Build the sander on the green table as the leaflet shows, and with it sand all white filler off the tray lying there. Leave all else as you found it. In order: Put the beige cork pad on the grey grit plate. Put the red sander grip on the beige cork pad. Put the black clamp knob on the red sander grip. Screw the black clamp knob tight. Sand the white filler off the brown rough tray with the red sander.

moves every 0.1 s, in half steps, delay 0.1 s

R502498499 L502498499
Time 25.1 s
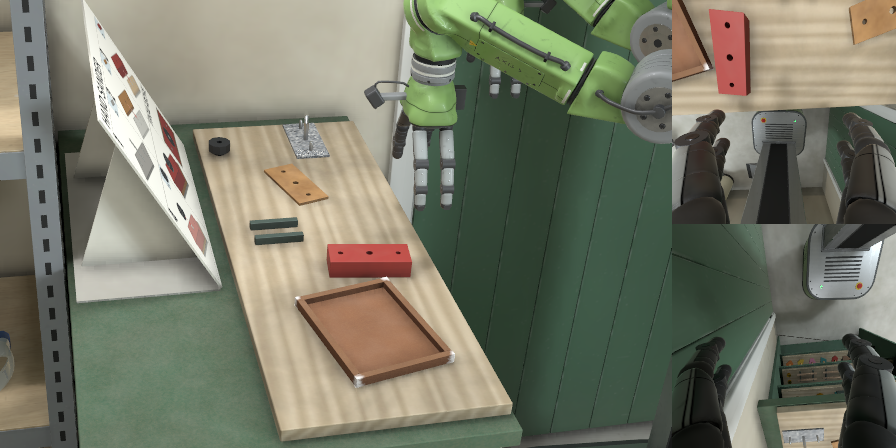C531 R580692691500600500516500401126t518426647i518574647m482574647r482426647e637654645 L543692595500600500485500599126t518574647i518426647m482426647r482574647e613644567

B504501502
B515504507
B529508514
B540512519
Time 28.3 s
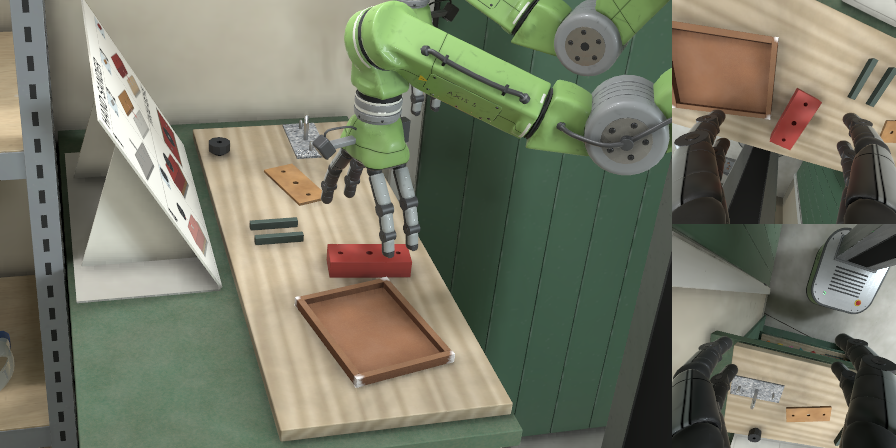C531 R538692668501600500555499417111t518436647i518564647m482564647r482436647e606653637 L524692563500600500442500581126t518574647i518426647m482426647r482574647e597646548

R424502466499434503500t500506500i500489500m500489500r500511500 L515506421498430501500
R428502462499436503500t500505500i500489500m500489500r500511500 L513504422498430501500
R433504458499436503500t500505500i500489500m500489500r500511500 L513504422499430498500
R436504450499434503500t500507499i500489496m500489496r500511496 L513504422499430498500
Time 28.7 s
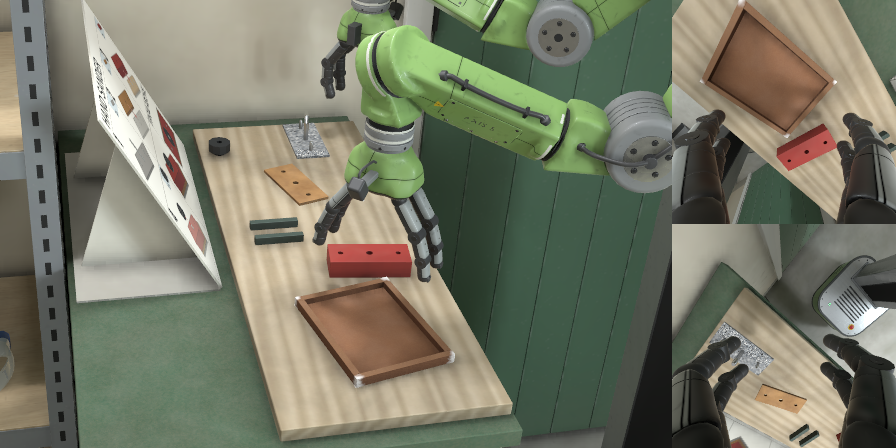C531 R522693661501600500587499450090t518444647i518551647m482551647r482449647e595651641 L526694547500600500409499542126t518574647i518426647m482426647r482574647e601649544

R440506444499434503500t500508500i500489492m500489492r500511492 L513504422499430498500
R447510436499434503500t500509499i500493493m500493493r500507493 L513504422498430501500
R454512431499436503500t500509496i500496493m500496493r500504493 L513504422498430501500
R460512426501436502500t500509492i500498495m500498495r500502495 L514504424497432499500
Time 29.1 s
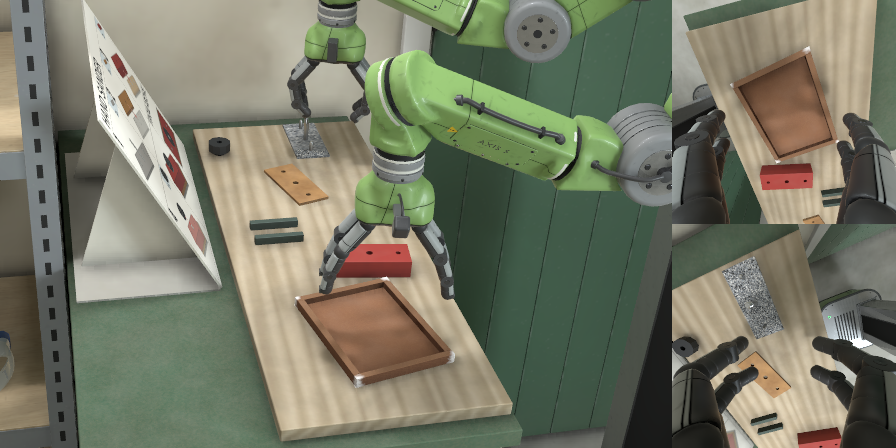C531 R510695649501600500600499495067t518454646i518538640m482538640r482462640e585650640 L528695531500600500400500493126t518574647i518426647m482426647r482574647e603651539

R463514422501434502500t500507493i500499500m500499500r500501500 L514502428499436498500
R465514422499434503500t500508500i500489497m500489497r500511497 L510502454500458500500
R467514427498440501500t500499500i500500499m500500499r500501499 L505502482
R480508454498460501500t500501497i500501500m500501500r500499500
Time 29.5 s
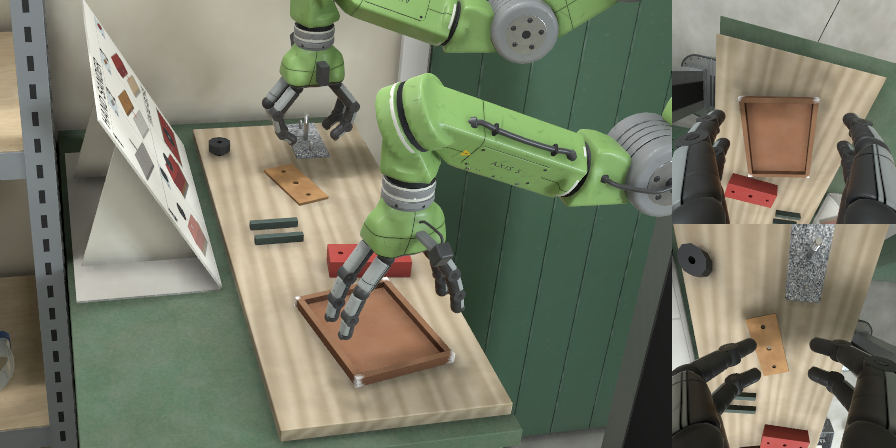C531 R502698633501600500592499540051t518465641i518532636m482532636r482468636e579649637 L531696519500600501410500457126t518574647i518426647m482426647r482574647e603652536

R493502484t500507496i500493498m500493498r500507498
R502498499t500500497i500502500m500502500r500497500
R504498500t500498499
Rt500496499
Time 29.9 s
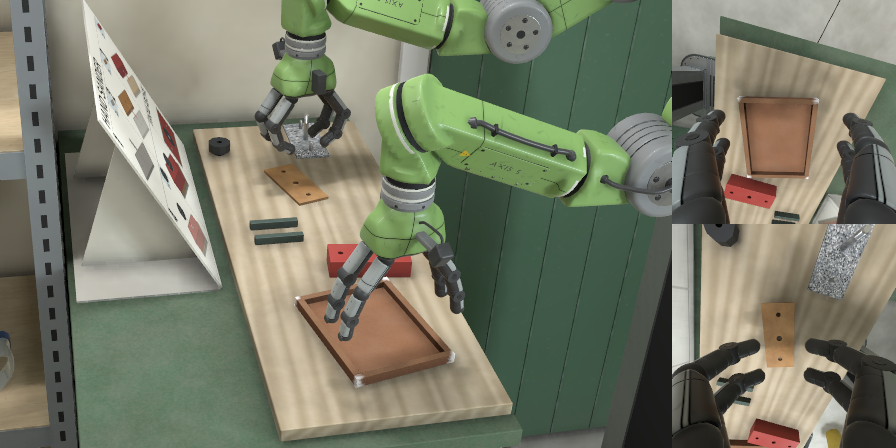C531 R500699629501600500586500551048t518466637i518531636m482531636r482469636e576648635 L530696519500600500410500457126t518574647i518426647m482426647r482574647e603652536

L502498499
hold
Ri500501500m500501500
R501504502
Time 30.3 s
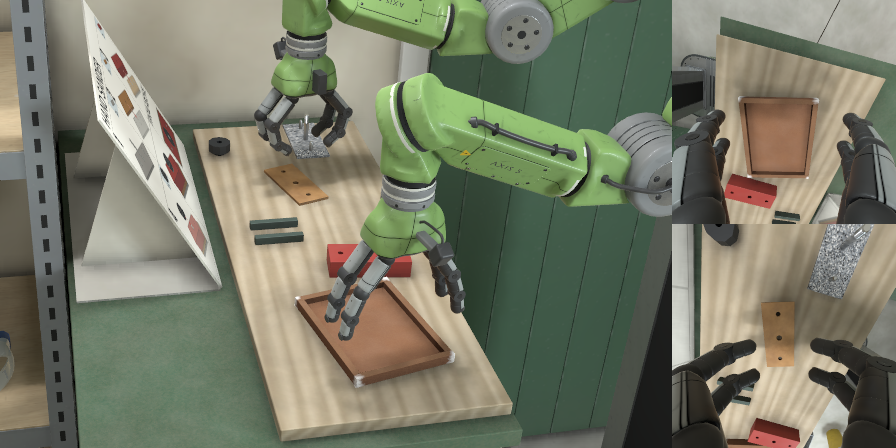C531 R500699629500600500586500551055t518464636i518535636m482535636r482464636e576648635 L530695519500600500410500457126t518574647i518426647m482426647r482574647e603652536

R500526500
R497550497
R494562496
R492560497501502502500
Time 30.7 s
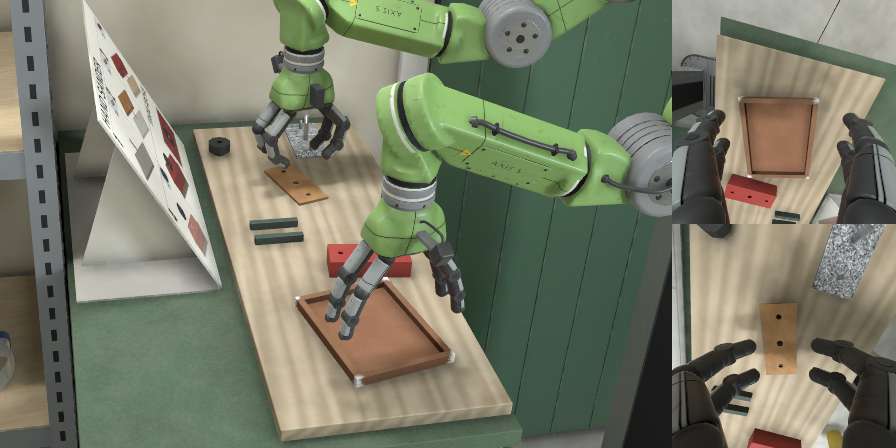C531 R499706629501600500586499551055t518464636i518536636m482536636r482464636e576650635 L531695519500600500410500457126t518574647i518426647m482426647r482574647e603652536

R497548497
R502534499
R503516501499500503500
hold
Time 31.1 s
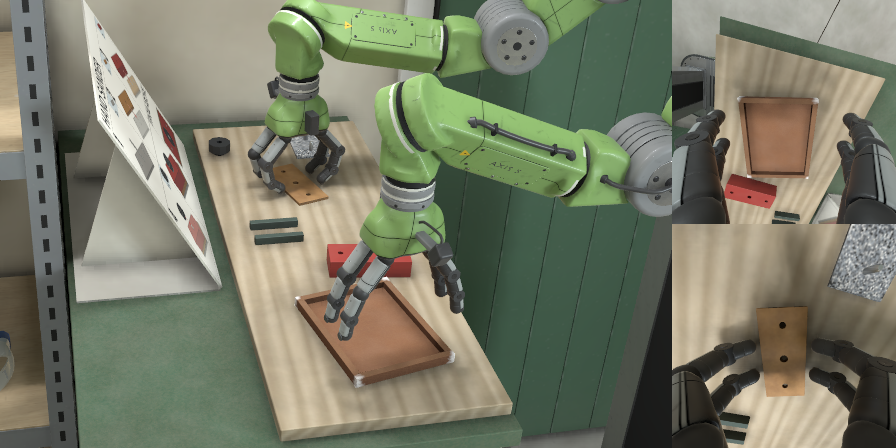C531 R498716628501600500587499550055t518464636i518536636m482536636r482464636e575653635 L530695519500600500410500457126t518574647i518426647m482426647r482574647e603652536

hold
hold
R500502500
hold
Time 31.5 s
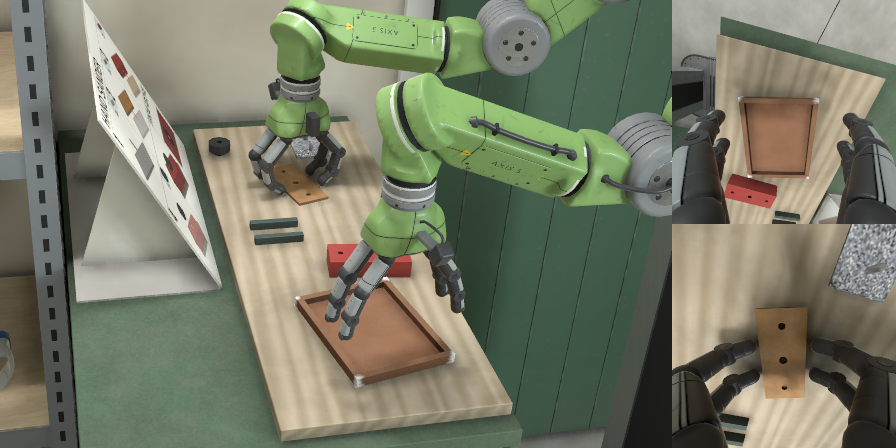C531 R498716628500600500587500550055t518464636i518536636m482536636r482464636e576653635 L530695519500600500410500457126t518574647i518426647m482426647r482574647e603652536

R503502501
hold
hold
R503504501498500501500t500505495i500495495m500495495r500505495
R503508501494500501500
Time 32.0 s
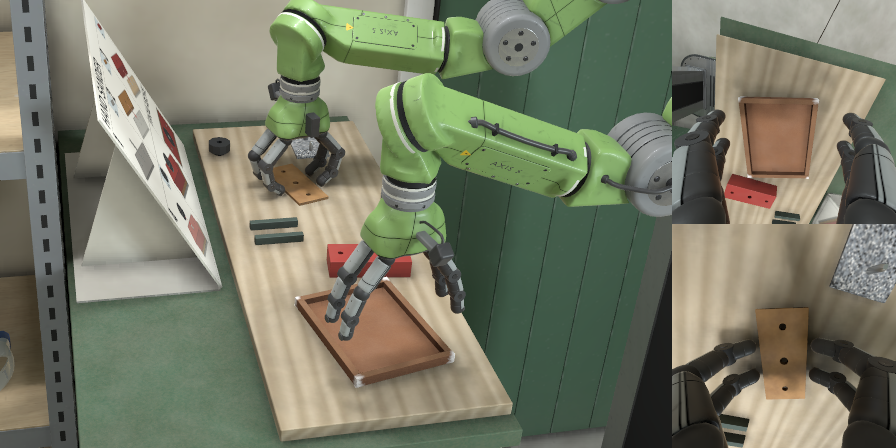C531 R498716628500600500587500550055t518464636i518536636m482536636r482464636e575653635 L530695519500600500410500457126t518574647i518426647m482426647r482574647e603652536

R503508501i500495496r500505496
R502506499i500496498m500496498r500504498
Rt500497504i500499500m500500499r500499500
R502504499t500500503i500497499m500497499r500503499
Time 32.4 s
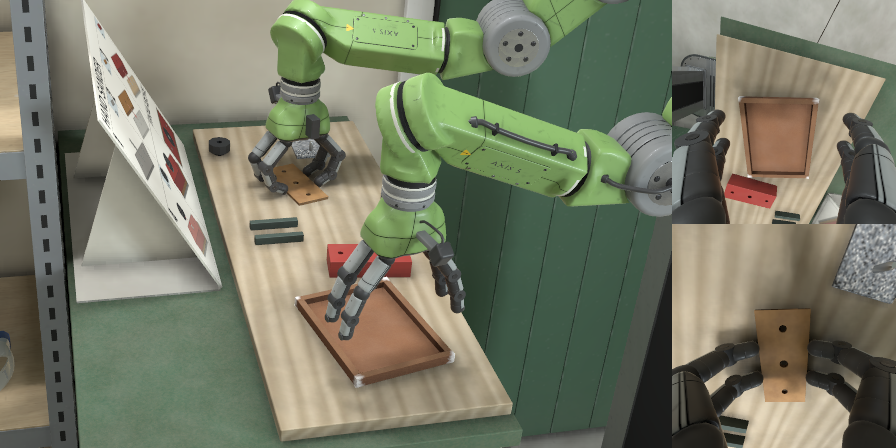C531 R498717628499600497587502550046t518468631i518531630m482531631r482469631e576654636 L531695519500600500410500457126t518574647i518426647m482426647r482574647e603652536

Rt500501503i500496499m500496499r500504499
Rt500502501i500493498m500494498r500507497
R504504500t500503498r500506498
R504498500m500495499
R503476501i500495500
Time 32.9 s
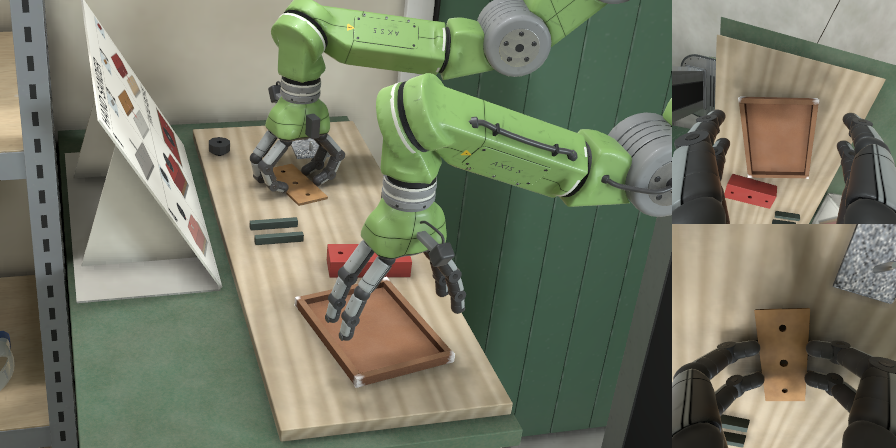C531 R498717628499600497587502550045t518469633i518529630m482530630r482470630e576654636 L531695519500600500410500457126t518574647i518426647m482426647r482574647e603652536

R503450501
R504436505
R509440511500502500500
R516452530502514499500
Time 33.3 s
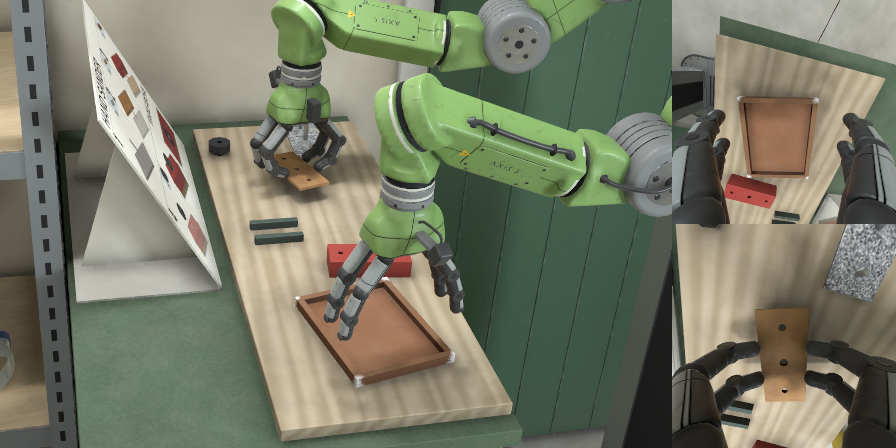C531 R498709629499600497587502550043t518469632i518529631m482529630r482470630e576652636 L530695519500600500410500457126t518574647i518426647m482426647r482574647e603652536

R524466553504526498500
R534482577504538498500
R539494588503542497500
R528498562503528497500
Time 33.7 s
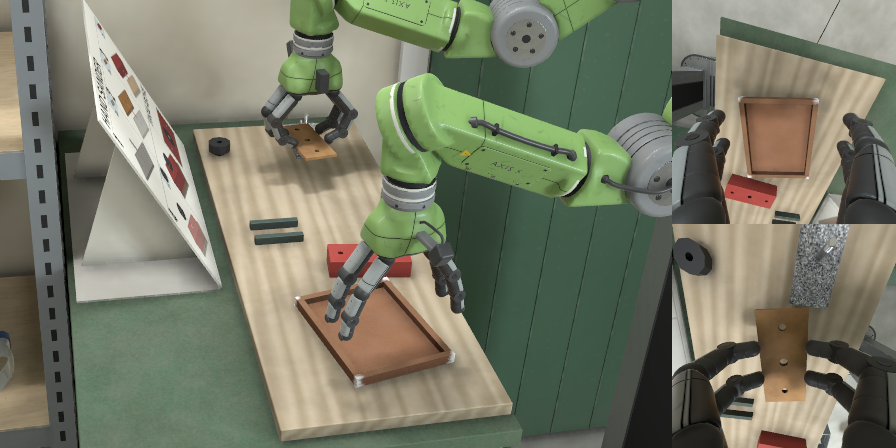C531 R503702639499600499594502535043t518469632i518529631m482529630r482470630e580651638 L530695519500600500410500457126t518574647i518426647m482426647r482574647e603652536

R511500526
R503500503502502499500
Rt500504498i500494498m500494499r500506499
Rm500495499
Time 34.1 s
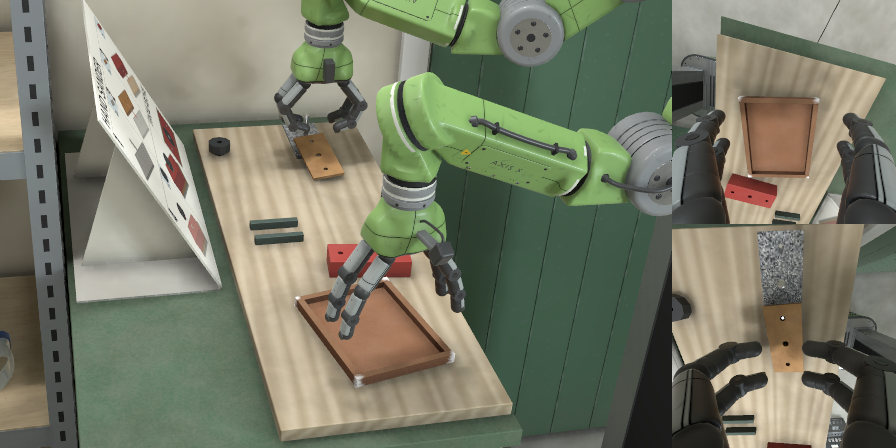C531 R506702647500600500597500523038t518471631i518525630m482526629r482475629e582651640 L531695519500600500410500457126t518574647i518426647m482426647r482574647e603652536

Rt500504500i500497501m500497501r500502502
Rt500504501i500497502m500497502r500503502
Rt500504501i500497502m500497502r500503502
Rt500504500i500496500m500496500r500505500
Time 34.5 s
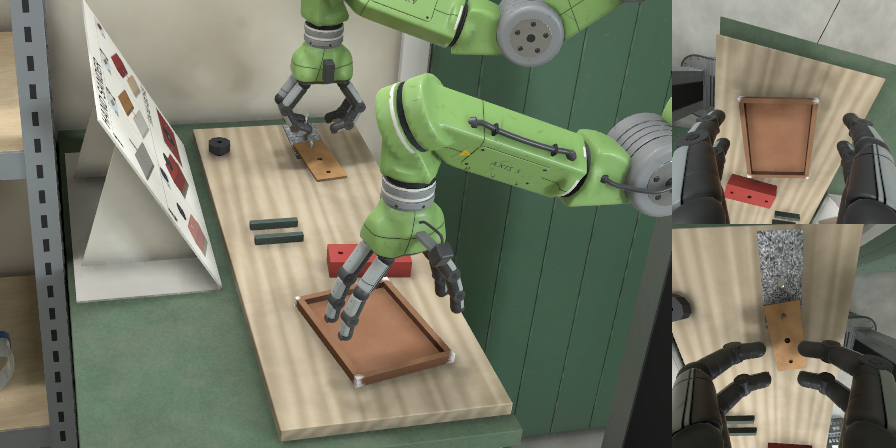C531 R506702647500600500597500523029t518476630i518521630m482522630r482478630e582651640 L530695519500600500410500457126t518574647i518426647m482426647r482574647e603652536

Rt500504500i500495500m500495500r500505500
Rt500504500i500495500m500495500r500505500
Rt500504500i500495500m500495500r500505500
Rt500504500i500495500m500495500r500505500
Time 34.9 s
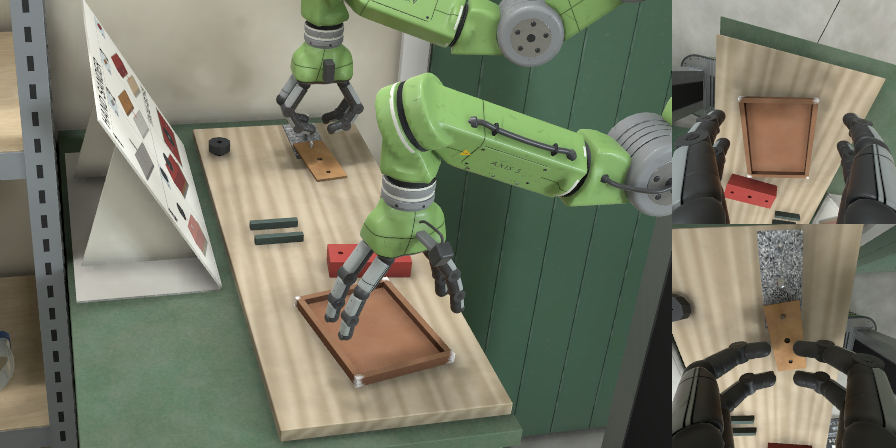C531 R506702647500600500597500523019t518481631i518516631m482516631r482484631e582651640 L530695519500600500410500457126t518574647i518426647m482426647r482574647e603652536

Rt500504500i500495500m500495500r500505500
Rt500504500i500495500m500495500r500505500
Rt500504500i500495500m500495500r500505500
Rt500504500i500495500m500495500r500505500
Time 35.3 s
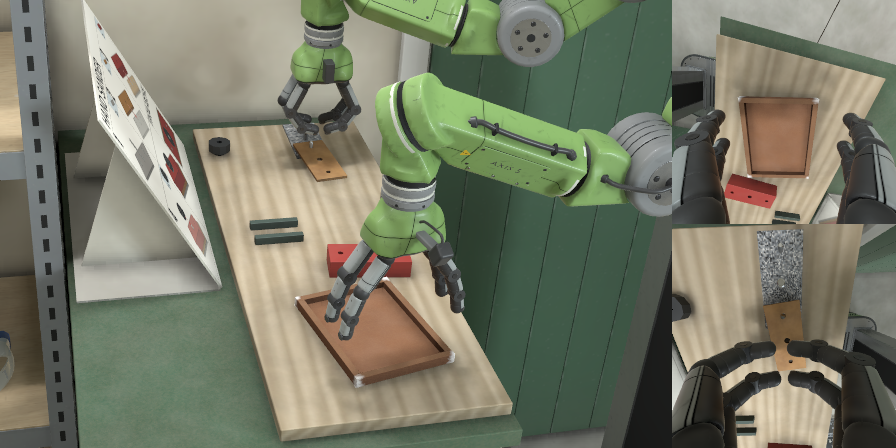C531 R506702647500600500597500523008t518486631i518510631m482511631r482490631e582651640 L530695519500600500410500457126t518574647i518426647m482426647r482574647e603652536

Rt500505500i500495500m500495500r500505500
Rt500502500i500499500m500499500r500501500
R505490502500490500500t500494500i500510500m500509500r500491500
R509476505500474500500t500488500i500516500m500515499r500485499
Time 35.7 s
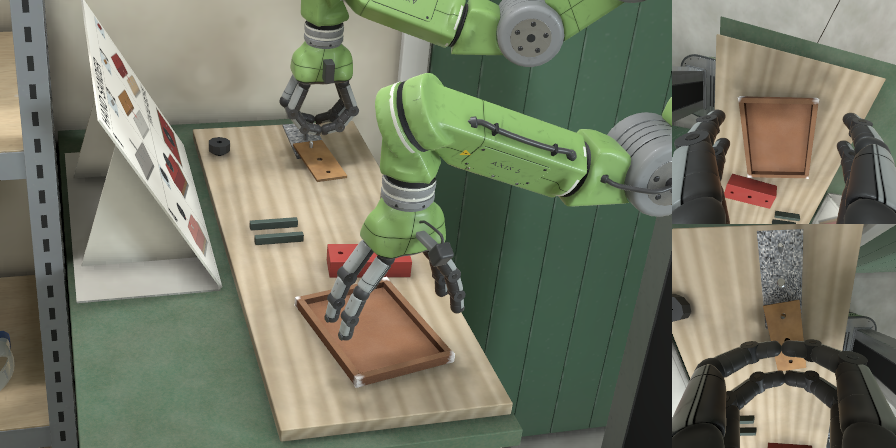C531 R506702647500600500597500523000t518491631i518505631m482507631r482493631e582651640 L530695519500600500410500457126t518574647i518426647m482426647r482574647e603652536

R509474505500474500500t500484501i500520500m500519500r500481500
R505486502500486500500t500483501i500520501m500519501r500481501
Rt500485505i500517505m500516505r500483505
Rm500511505
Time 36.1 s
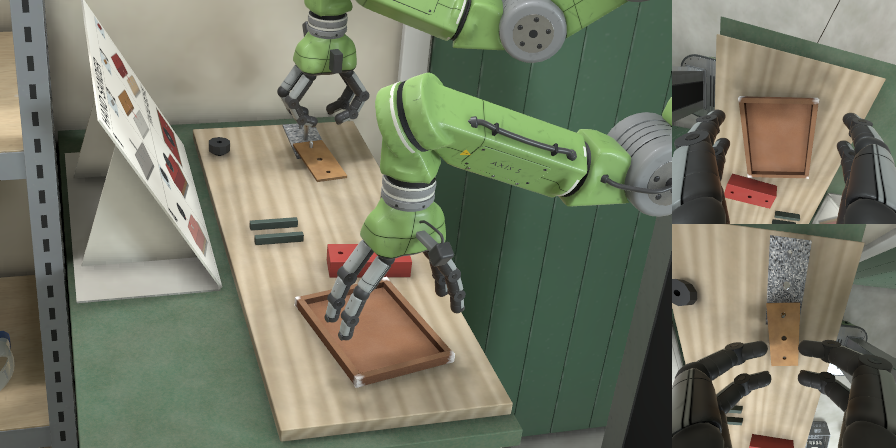C531 R508698647500600500593500536035t518474632i518525631m482525631r482475631e583650640 L531695519500600500410500457126t518574647i518426647m482426647r482574647e603652536

hold
Rt500499500
hold
hold
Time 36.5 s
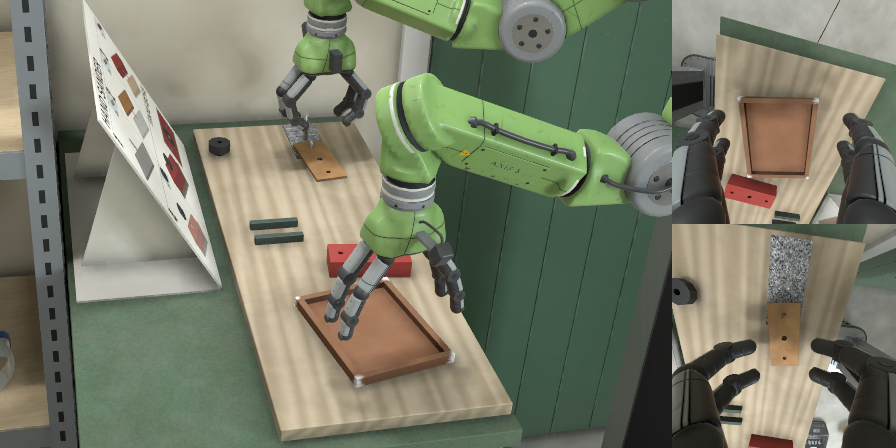C531 R507698647500600500593500537055t518464636i518536636m482536636r482464636e583650640 L530695519500600500410500457126t518574647i518426647m482426647r482574647e603652536

hold
hold
hold
R504498500
hold
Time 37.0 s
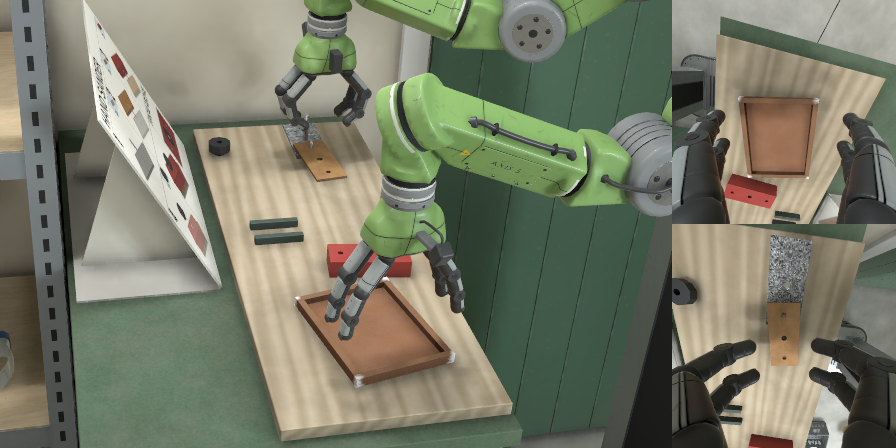C531 R507698647500600500593500537055t518464635i518536636m482536636r482464636e583650640 L530695519500600500410500457126t518574647i518426647m482426647r482574647e603652536

hold
hold
R502518499503500501500
R504536498505502502500
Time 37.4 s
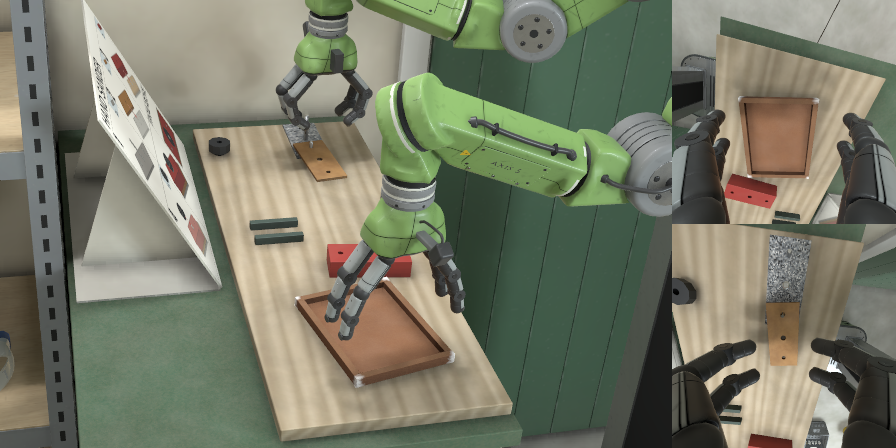C531 R508698647500600500593500537055t518464635i518536636m482536636r482464636e583650640 L530695519500600500410500457126t518574647i518426647m482426647r482574647e603652536

R504546498507502501500
R504542498506502504500
R502536499
R503526501
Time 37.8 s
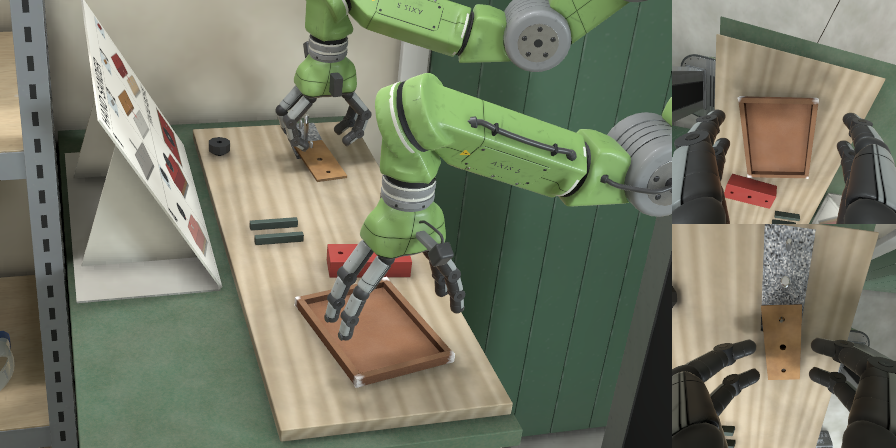C531 R508707647499600504594500535055t518464635i518536636m482536636r482464636e585653639 L530695519500600500410500457126t518574647i518426647m482426647r482574647e603652536

R503522501
R503522501
R501522502
R503520501
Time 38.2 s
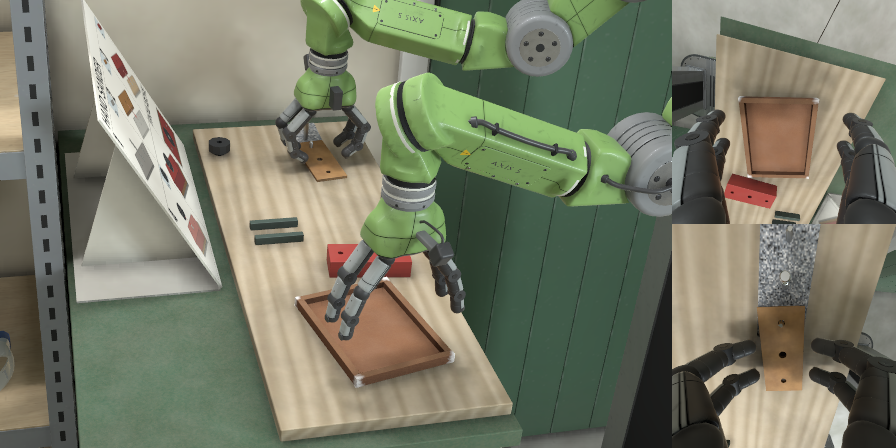C531 R508713647498600504594500535055t518464635i518536636m482536636r482464636e586655639 L530695519500600500410500457126t518574647i518426647m482426647r482574647e603652536

R502512499
R502504499
hold
hold
R503500501502500499500t500502498i500497496m500497496r500503496
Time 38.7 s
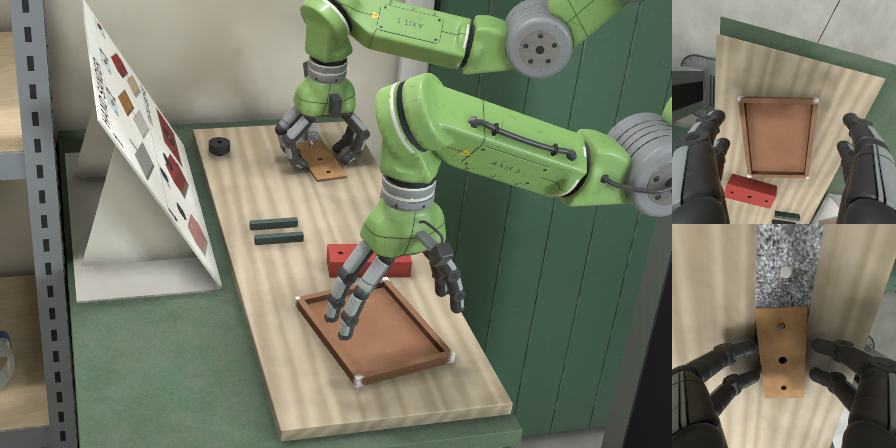C531 R508715647498600504594500535055t518464635i518536636m482536636r482464636e586655639 L530695519500600500410500457126t518574647i518426647m482426647r482574647e603652536

R503502501t500505495i500495495m500495494r500505495
R502504499500500500500i500495496r500505496
R500504500i500496498m500496498r500504498
R501502502i500496499m500495499r500504499
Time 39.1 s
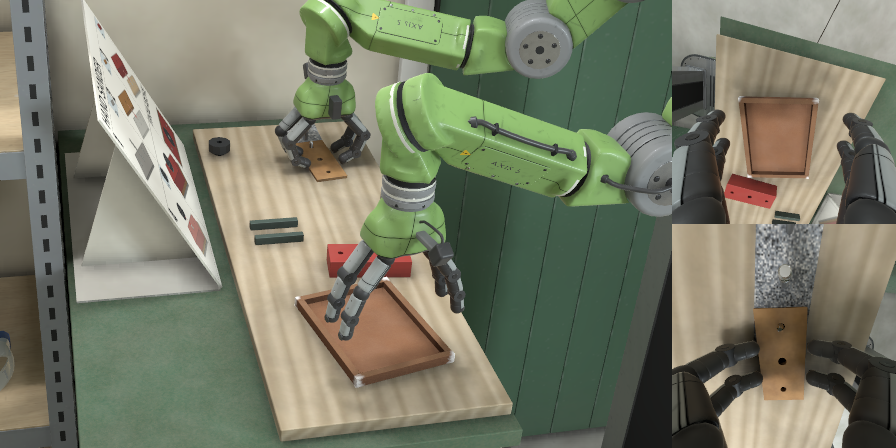C531 R508716647499600505594500535046t518469631i518531631m482531631r482469631e586655639 L530695519500600500410500457126t518574647i518426647m482426647r482574647e603652536

R503502501t500501500i500495500m500495500r500499500
Rt500502500i500498500m500500501r500498500
Rt500500501i500498499m500498499r500503499
Rt500503500i500495498m500495498r500507498
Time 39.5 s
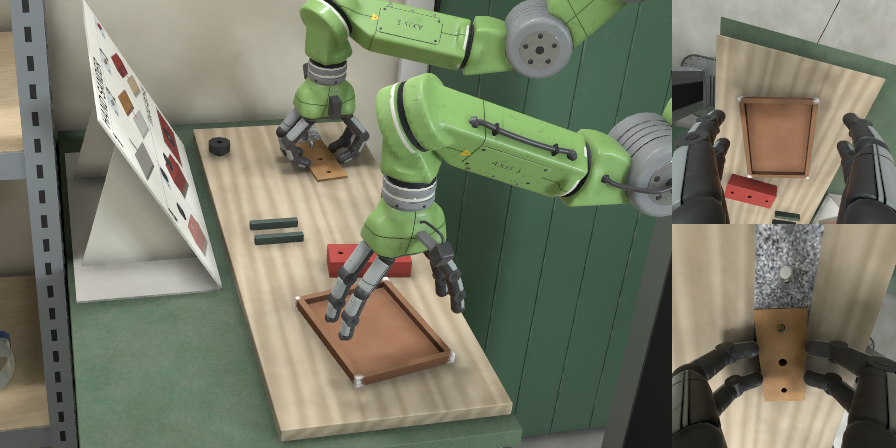C531 R508716647498600505594500535044t518468631i518529631m482529631r482469631e586655639 L531695519500600500410500457126t518574647i518426647m482426647r482574647e603652536

R502498499
R502478499
R502456499
R503444501
R502446499500502500500
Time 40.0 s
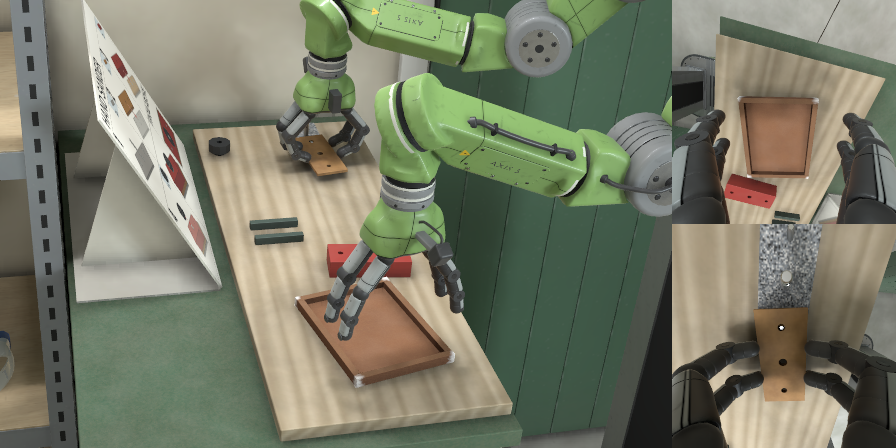C531 R508712647498600505594500535044t518468632i518528630m482529630r482470631e586655639 L530695519500600500410500457126t518574647i518426647m482426647r482574647e603652536

R496454495495514498500
R490464493490526498500
R492480497492520497500
R497492499
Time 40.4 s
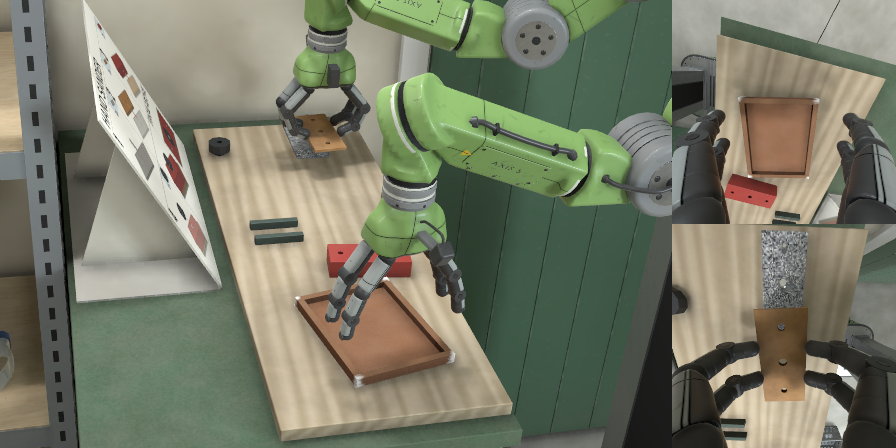C531 R507702647499600502596501526044t518468632i518528630m482529630r482470631e583652639 L531695519500600500410500457126t518574647i518426647m482426647r482574647e603652536

hold
hold
hold
hold
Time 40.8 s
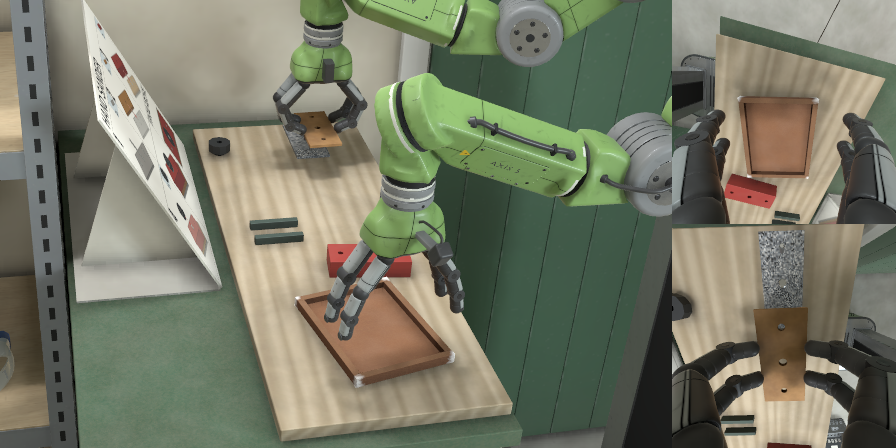C531 R506701647500600500597500523044t518468632i518528630m482529630r482470631e582651640 L530695519500600500410500457126t518574647i518426647m482426647r482574647e603652536

hold
hold
hold
R498502525500502500500
R492504552
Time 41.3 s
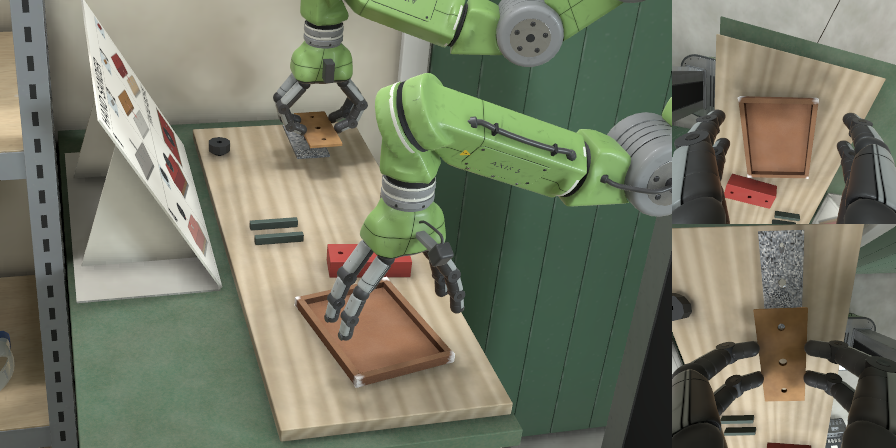C531 R506702647500600500597500524044t518468632i518528630m482529630r482470631e582651640 L530695519500600500410500457126t518574647i518426647m482426647r482574647e603652536

R487506565
R487506565
R487506565501502502500
R489504560
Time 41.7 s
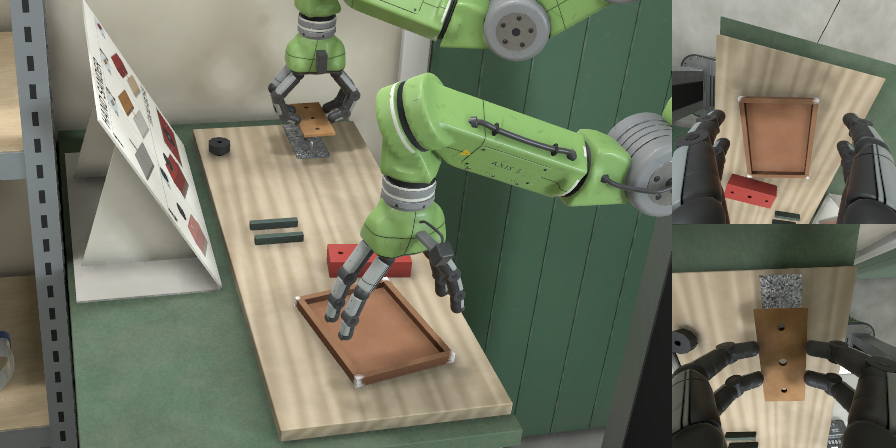C531 R503703660500600500597500523044t518468632i518528630m482529630r482470631e579651643 L530695519500600500410500457126t518574647i518426647m482426647r482574647e603652536

R496502539
R500498515
hold
hold
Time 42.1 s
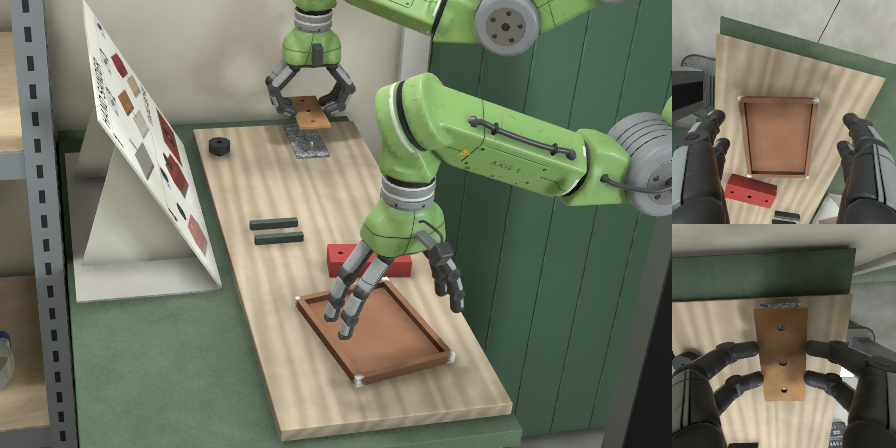C531 R502704667500600500598500522044t518468632i518528630m482529630r482470631e576650646 L530695519500600500410500457126t518574647i518426647m482426647r482574647e603652536

hold
hold
R502502499
R500506500
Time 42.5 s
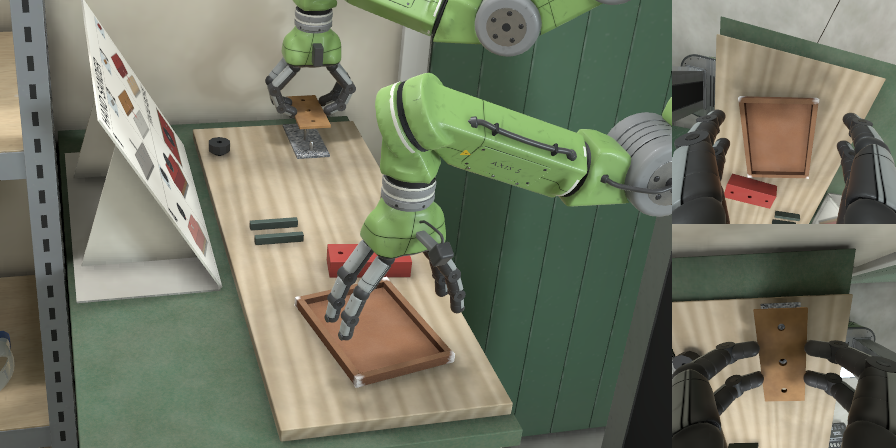C531 R502704667500600500598500522044t518468632i518528630m482529630r482470631e576650646 L530695519500600500410500457126t518574647i518426647m482426647r482574647e603652536

R499508498502498499500
R501506497
hold
R502500499
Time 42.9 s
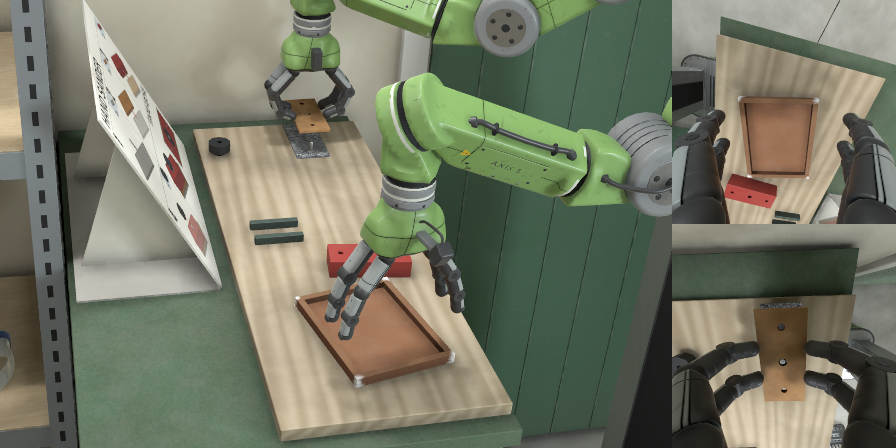C531 R502705666500600501597499523044t518468632i518528630m482529630r482470631e576650645 L530695519500600500410500457126t518574647i518426647m482426647r482574647e603652536

hold
hold
R503504501
R503510501498500501500
R503514501
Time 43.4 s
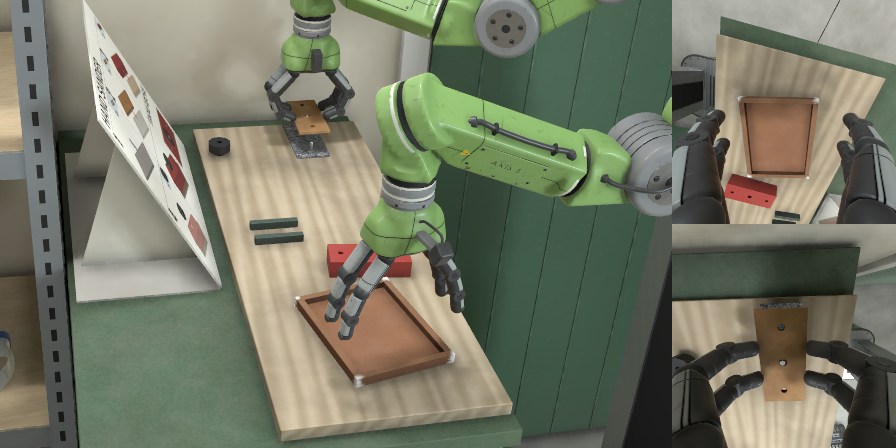C531 R502706666500600501597500523044t518468632i518528630m482529630r482470631e576651645 L530695519500600500410500457126t518574647i518426647m482426647r482574647e603652536

R503514501
hold
R504504498
hold
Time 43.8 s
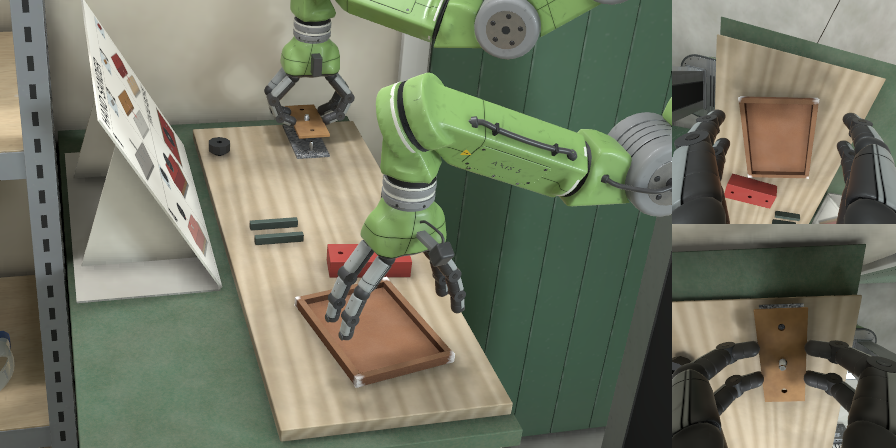C531 R502708667500600500597500523044t518469632i518528630m482529630r482470630e576651646 L531695519500600500410500457126t518574647i518426647m482426647r482574647e603652536

hold
hold
hold
hold
R504496500
